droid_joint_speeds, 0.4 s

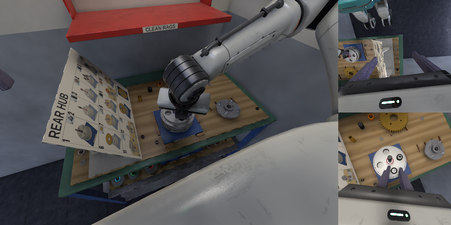R joints 114 37 -112 136 79 -88 -48, 378 -191 131, 34 -24 -91, -57 -82 1, 31. L joints 151 39 -120 96 136 -99 48, 386 211 382, 0 0 -100, 0 100 0, 128. Torso joints 338. Base. Head -24 52. Camera 139 -31 500, 57 -25 -79, -40 -92 0

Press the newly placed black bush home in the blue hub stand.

[-0.13, 0.42, 0.16, -0.52, 0.73, 0.26, -0.99, 0.76, 0.00, 0.00, 0.00, 0.01, 0.00, 0.00, 0.00, 0.00, 0.001, 0.000, 0.000, 0.000, 0.00, 0.00]
